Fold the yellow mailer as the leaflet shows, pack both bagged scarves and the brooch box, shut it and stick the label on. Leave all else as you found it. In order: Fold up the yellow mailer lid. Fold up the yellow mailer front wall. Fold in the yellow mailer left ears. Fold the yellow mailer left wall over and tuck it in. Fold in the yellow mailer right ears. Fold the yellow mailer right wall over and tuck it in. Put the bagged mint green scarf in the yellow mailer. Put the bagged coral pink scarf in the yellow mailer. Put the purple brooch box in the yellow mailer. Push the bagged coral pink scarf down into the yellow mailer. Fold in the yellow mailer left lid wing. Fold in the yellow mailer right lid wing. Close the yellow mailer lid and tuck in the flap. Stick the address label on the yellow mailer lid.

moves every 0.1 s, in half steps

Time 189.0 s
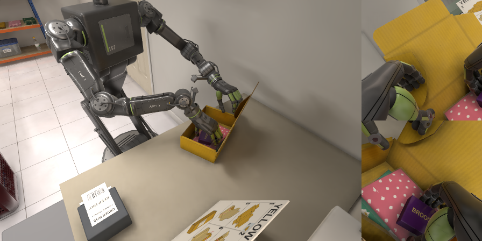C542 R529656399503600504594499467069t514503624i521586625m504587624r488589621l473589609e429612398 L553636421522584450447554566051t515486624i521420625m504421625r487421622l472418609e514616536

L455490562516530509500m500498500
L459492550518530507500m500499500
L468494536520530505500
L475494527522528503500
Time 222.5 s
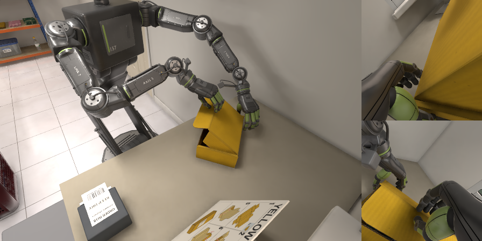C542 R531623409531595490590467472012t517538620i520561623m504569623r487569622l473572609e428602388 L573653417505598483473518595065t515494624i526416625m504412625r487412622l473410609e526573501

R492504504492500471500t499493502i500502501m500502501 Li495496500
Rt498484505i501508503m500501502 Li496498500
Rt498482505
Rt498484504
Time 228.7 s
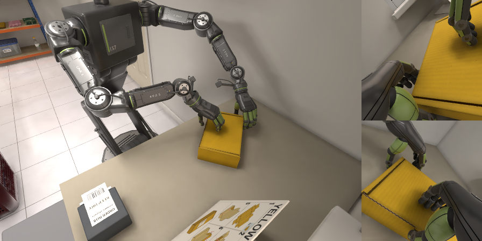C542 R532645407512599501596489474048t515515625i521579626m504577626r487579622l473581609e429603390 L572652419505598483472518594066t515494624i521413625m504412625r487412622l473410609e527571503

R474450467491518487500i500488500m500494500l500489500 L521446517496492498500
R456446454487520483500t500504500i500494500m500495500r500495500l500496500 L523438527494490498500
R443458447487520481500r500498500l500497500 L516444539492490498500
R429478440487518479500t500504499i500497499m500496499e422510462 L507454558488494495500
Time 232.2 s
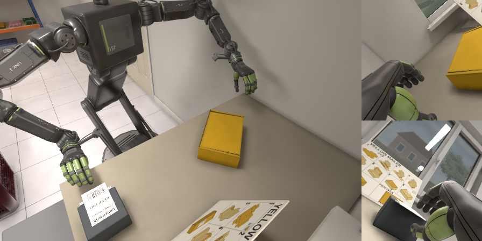C542 R423647341551550430529414459030t515524625i521569626m504570626r487570622l473572609e339589384 L576631451516591462465541584066t515494624i521413625m504412625r487412622l473410609e530563549

hold
hold
R511500487
R519504473
R522504471
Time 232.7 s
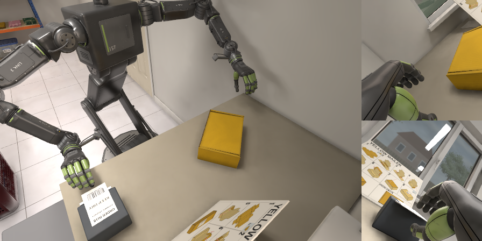C542 R425648338551550430529413459030t515524625i521569626m504570626r487570622l473572609e340591384 L576630451516591462465541584066t515494624i521413625m504412625r487412622l473410609e530563549

R517500475
R517496475
R515496479
R509498488
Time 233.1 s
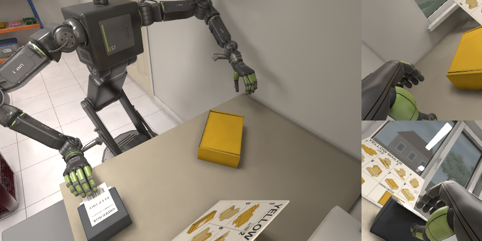C542 R429648332551550430529413459030t515524625i521569626m504570626r487570622l473572609e342594384 L576630451516591462465541584066t515494624i521413625m504412625r487412622l473410609e530563549

R502498498
hold
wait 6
R498498502t500505500i500494500m500494500r500495500l500495500
hold
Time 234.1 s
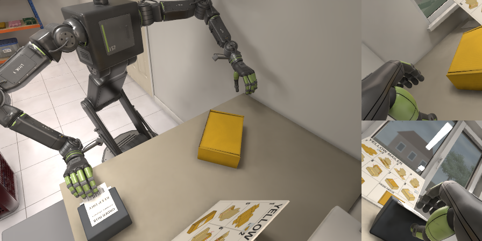C542 R429648331551550430529413459028t515525625i521568626m504568626r487569622l473571609e342594384 L576630451516591462465541584066t515494624i521413625m504412625r487412622l473410609e530563549

Rt500505500i500494500m500494500r500495500l500495500
Rt500505500i500494500m500494500r500495500l500495500
Rt500504500i500494500m500494500r500495500l500494500
Rt500505500i500493500m500494500r500495500l500494500
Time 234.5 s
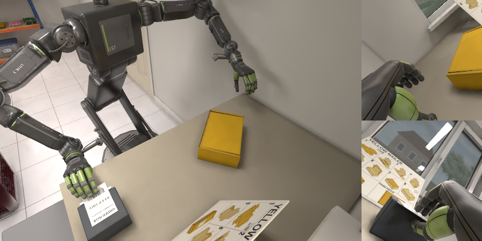C542 R429648331551550430529413459013t515532625i521560626m504560626r487562622l473564609e342594384 L576630451516591462465541584066t515494624i521413625m504412625r487412622l473410609e530563549

R500498502t500505500i500493500m500494500r500495500l500494500
Rt499505500m500494500r500495500l500494500
Rt499505500i499499499m500499499r500495500l500494500
Rt500505500r500495500l500495500
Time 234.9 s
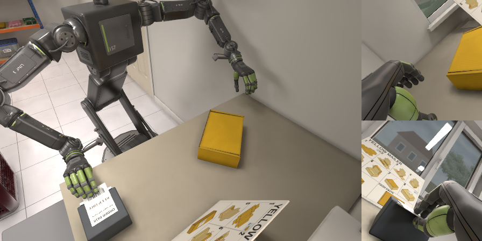C542 R429647331551550430529413460003t515537625i521556627m504556627r487556622l472556610e342594384 L576630451516591462465541584066t515494624i521413625m504412625r487412622l473410609e530563549

Rt500506500r500495500
Rt501503499i500494499m500495499r500493500l500495500
Rt501507497i500491498m500494498r501498499
Rt501511495i500489497m501493498r501495498
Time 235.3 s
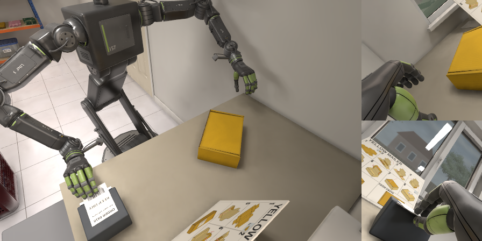C542 R430647331551550430529413460001t515539625i521555626m504555626r487552623l472551610e342594384 L576630451516591462465541584066t515494624i521413625m504412625r487412622l473410609e530563549

R498502502i499491497m501495498
Ri499492497r500497499
R498496504t500509497
R498482504r501496498
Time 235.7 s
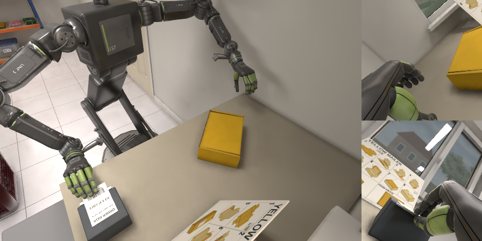C542 R430647331551550430529413460000t515541624i521554626m504554626r487552622l473550610e342594384 L576631451516591462465541584066t515494624i521413625m504412625r487412622l473410609e530563549

R496462504
R494444508
R491428514t501509497r500500501
R491420516
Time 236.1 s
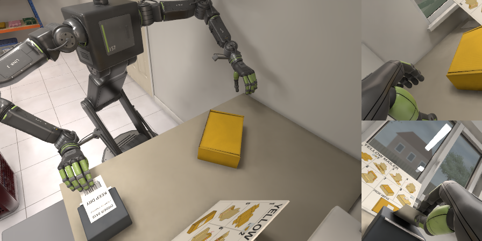C542 R428636332551550430529414459000t515542624i521553625m504553625r488549621l473550610e340584382 L576630451516591462465541584066t515494624i521413625m504412625r487412622l473410609e530563549

R503424518
R523438523500496500500t501508497r500498499
R548458531500490500500
R570476538498488498500
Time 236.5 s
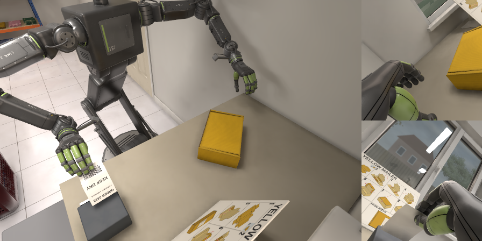C542 R434623337553551432531414460000t515542624i521553625m504553625r488548621l473550610e339576381 L576630451516591462465541584066t515494624i521413625m504412625r487412622l473410609e530563549

R584490541498486498500
R590494543500484500500
R592492543500484500500
R592492543500484500500e546566498
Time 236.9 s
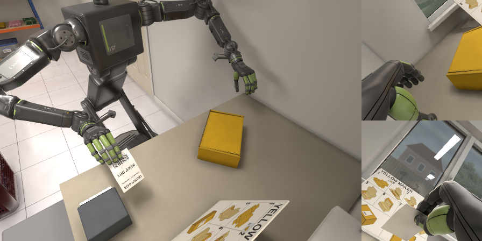C542 R453622346561550438535413464000t515542623i521553625m504553625r488548621l473550610e345591381 L576630451516591462465541584066t515494624i521413625m504412625r487412622l473410609e530563549

R594494543500484500500e554562497
R592494545500484500500e560560499
R592494545500484500500e564556501
R592492543500484500500e570548502
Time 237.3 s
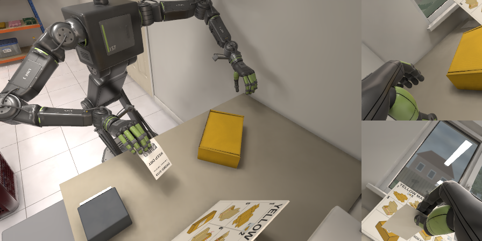C542 R475621356567550446539413469000t515542623i521553625m504553625r488548621l473550610e358605381 L576630451516591462465541584066t515494624i521413625m504412625r487412622l473410609e530563549

R592494543500484500500e574542502
R592494543500484500500e576536502
R590494543500484500500e578530504
R590494547500484500500e580526506
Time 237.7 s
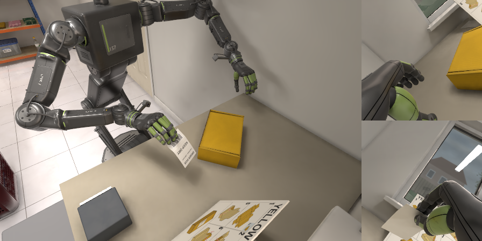C542 R496620366573550454543413474000t515542623i521553625m504553625r488548621l473550610e374613381 L576631451516591462465541584066t515494624i521413625m504412625r487412622l473410609e530563550

R587498551500484500500e580522510
R583498553500484498500e577518514
R581500556500484498500e577516518
R581504562500486500500e579516522
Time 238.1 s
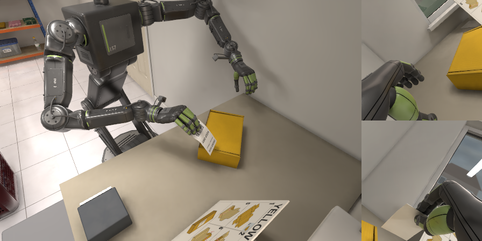C542 R516620378579550463545413479000t515542623i521553625m504553625r488548621l473550610e392617384 L576631451516591462465541584066t515494624i521413625m504412625r487412622l473410609e530563550

R577506564500486500500e577512526
R575506566500486500500
R569506562500488500500
R561506555500488500500
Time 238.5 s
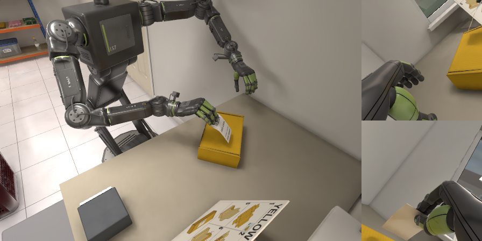C542 R533622392582550471547413484000t515542623i521553625m504553625r488548621l473550610e408620391 L577631451516591462465541584066t515494624i521413625m504412625r487412622l473410609e530563550

R540504538502492500500
R515500517
hold
hold
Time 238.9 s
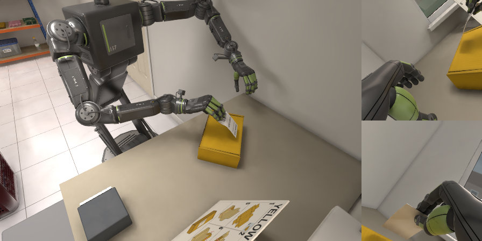C542 R539623397583550474548413485000t515542623i521553625m504553625r488548621l473550610e413621394 L577631451516591462465541584066t515494624i521413625m504412625r487412622l473410609e530563550

hold
hold
hold
hold
R496496498
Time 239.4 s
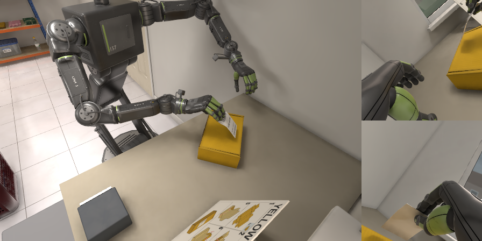C542 R539623397583550474548414485000t515542623i521553625m504553625r488548621l473550610e413621394 L577631451516591462465541584066t515494624i521413625m504412625r487412622l473410609e530563550

hold
hold
R496498500
R498500500
R506512500e510498505
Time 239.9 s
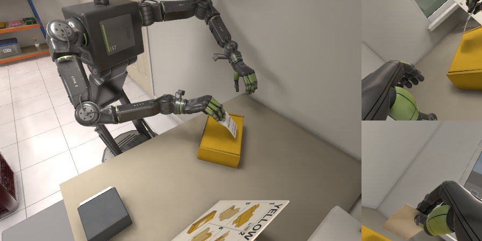C542 R539623397583550474548413485000t515542623i521553625m504553625r488548621l473550610e413621394 L576631451516591462465541584066t515494624i521413625m504412625r487412622l473410609e530563550

R514522499
R512526497
R502528498
R494524500
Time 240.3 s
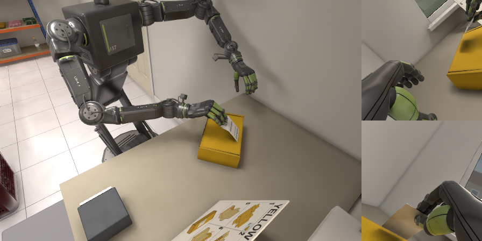C542 R541629397583550474548414485000t515542623i521553625m504553625r488548621l473550610e415622397 L577631451516591462465541584066t515494624i521413625m504412625r487412622l473410609e530563550

R488522503
R480528505502500508500
R474532507505500516500
R478528507505500516500
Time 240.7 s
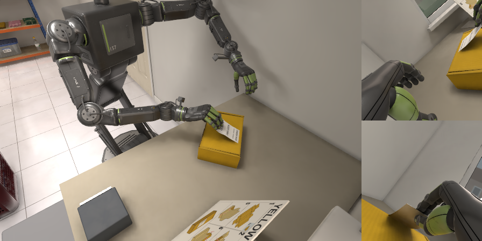C542 R538635398579555475553417483000t515542623i521553625m504553625r488548621l473550610e412623397 L576631451516591462465541584066t515494624i521413625m504412625r487412622l473410609e530563550

R484522505503500514500
R486518503503500512500
R486518501503500510500
R490510501
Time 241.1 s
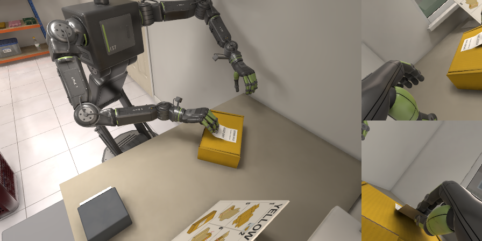C542 R535641399574563477560423481000t515542624i521553625m504553625r488548621l473550610e410623395 L577631451516591462465541584066t515494624i521413625m504412625r487412622l473410609e530563550

R494502502502500502500
hold
R498496500
R498496500500500502500t501506498i500495498m500498499
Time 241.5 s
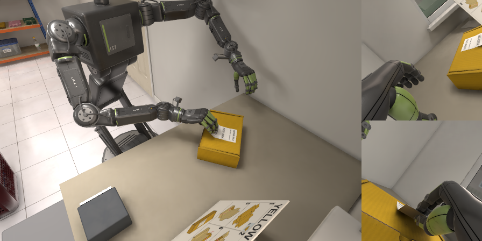C542 R534642399573564477561423480000t515542624i521553625m504553625r488548621l473550610e410623395 L576631451516591462465541584066t515494624i521413625m504412625r487412622l473410609e530563550

R504492498505500516500t500502500i500498500m500499500
R512488495510500533500t500499500i500501500m500501500r500501500l500501500e541432454
R514488495514500543500t500497500i500503500m500503500r500503500l500504500
R514490495514500545500t500495500i500508501m500505500r500506500l499505500
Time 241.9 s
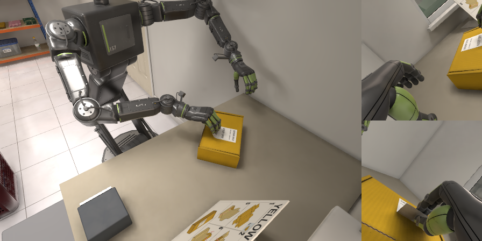C542 R536641398558579482576439476000t515540624i521554626m504555626r488549621l473551610e417611388 L576631451516591462465541584066t515494624i521413625m504412625r487412622l473410609e530563550

R512494497515500549500t500482500i500516500m500514500r500519501l499520500
R510500497519500555500t500480500m500512500l500517500
R510502497519500557500t500482499i500508499m500509500r500512500l501511500
R510502499519500557500t500488499r500506500l501506499
